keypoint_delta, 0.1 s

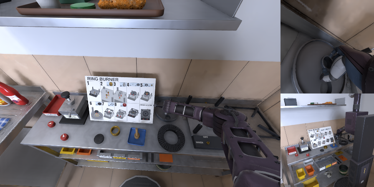R 189 660 435, 0 100 0, 48 0 88, 22, tips 14 17 91, 13 67 91, 6 37 53, -8 34 49, -18 33 44. Base. Camera 676, 0 74 67, 100 0 0

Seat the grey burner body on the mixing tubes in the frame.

R500489499508501514493500488t504529484i507469482m500501499r500501499l500501499 B500500500
